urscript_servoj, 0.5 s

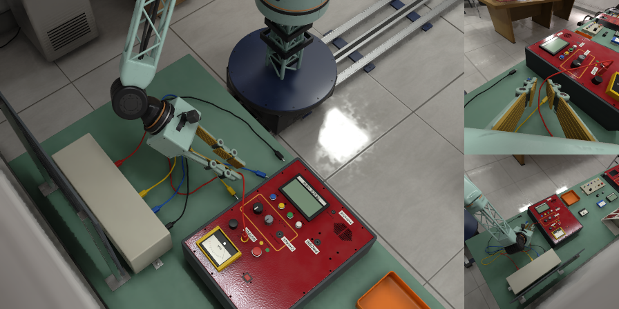R joints -22 60 80 52 67 42, 738 544 101, -44 61 -66, 81 59 0, 28. Torso joints 156. Base. Camera 1180 1069 1356, -32 -39 -87, -78 63 1
servoj([-0.3757, 1.0396, 1.3997, 0.9084, 1.1765, 0.7385])
rq_move(214)
set_torso([0.156])
set_base([0.000, 0.000, 0.0000])

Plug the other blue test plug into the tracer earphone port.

servoj([-0.3461, 1.0434, 1.6917, 1.2679, 1.1299, 0.4550])
set_base([0.000, 0.000, 0.0002])
